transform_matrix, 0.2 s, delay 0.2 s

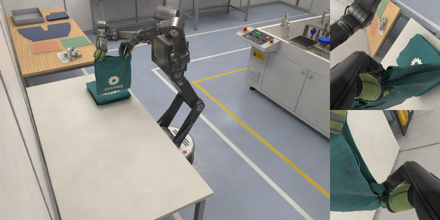R 543 -14 411, 42 -5 -90, 1 100 -5, 2, tips 15 35 125, 22 52 126, 5 51 128, -13 47 122, -28 49 109. L 364 -11 395, 42 -5 -91, 0 100 -5, 2, tips 15 -35 126, 22 -54 126, 4 -51 126, -13 -47 122, -28 -49 109. Base. Camera 1008 1762 1274, -39 -71 -58, -88 47 2
right matrix: -0.905 0.009 0.425 0.543 -0.013 0.999 -0.051 -0.014 -0.425 -0.051 -0.904 0.411; gripper: 0.002; thumb: 0.015 0.035 0.125; index: 0.022 0.052 0.126; middle: 0.005 0.051 0.128; ring: -0.013 0.047 0.122; little: -0.028 0.049 0.109
left matrix: -0.910 0.005 0.415 0.364 -0.016 0.999 -0.046 -0.011 -0.415 -0.048 -0.909 0.395; gripper: 0.002; thumb: 0.015 -0.035 0.126; index: 0.022 -0.054 0.126; middle: 0.004 -0.051 0.126; ring: -0.013 -0.047 0.122; little: -0.028 -0.049 0.109
base: 0.000 0.000 0.000

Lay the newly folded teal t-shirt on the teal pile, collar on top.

right matrix: -0.906 0.011 0.424 0.544 -0.007 0.999 -0.043 -0.026 -0.424 -0.042 -0.905 0.410; gripper: 0.000; thumb: 0.017 0.060 0.115; index: 0.019 0.037 0.120; middle: 0.005 0.041 0.122; little: -0.027 0.049 0.109
left matrix: -0.909 0.006 0.416 0.364 -0.010 0.999 -0.036 -0.022 -0.416 -0.037 -0.909 0.395; gripper: 0.000; thumb: 0.017 -0.059 0.118; index: 0.020 -0.042 0.122; middle: 0.004 -0.044 0.123; ring: -0.012 -0.046 0.121
base: 0.000 -0.001 -0.001
